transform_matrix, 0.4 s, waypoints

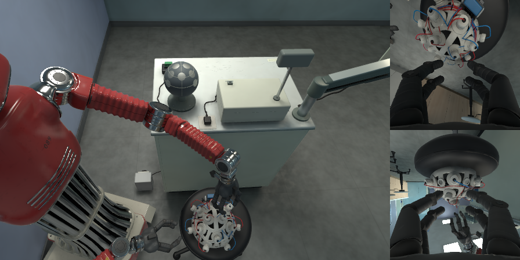R 513 9 665, 75 54 -38, -58 81 0, 44, tips 18 -31 147, 18 30 146, -18 30 146, -18 -30 146. L 695 145 777, 18 -32 -93, 60 78 -16, 45, tips 18 31 147, 18 -30 147, -18 -30 147, -18 30 147. Camera 615 -198 1713, -13 58 -80, 97 26 4
right matrix: -0.306 -0.584 0.752 0.513 -0.219 0.811 0.542 0.009 -0.927 0.001 -0.376 0.665; gripper: 0.044; thumb: 0.018 -0.031 0.147; index: 0.018 0.030 0.146; middle: -0.018 0.030 0.146; ring: -0.018 -0.030 0.146
left matrix: -0.780 0.600 0.175 0.695 0.531 0.784 -0.321 0.145 -0.330 -0.157 -0.931 0.777; gripper: 0.045; thumb: 0.018 0.031 0.147; index: 0.018 -0.030 0.147; middle: -0.018 -0.030 0.147; ring: -0.018 0.030 0.147

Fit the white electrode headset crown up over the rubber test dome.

right matrix: -0.305 -0.583 0.753 0.514 -0.219 0.812 0.541 0.008 -0.927 0.000 -0.375 0.645; gripper: 0.045; thumb: 0.018 -0.030 0.147
left matrix: -0.785 0.593 0.177 0.696 0.525 0.789 -0.319 0.145 -0.329 -0.158 -0.931 0.759; thumb: 0.018 0.030 0.147; index: 0.018 -0.031 0.147; middle: -0.018 -0.031 0.147
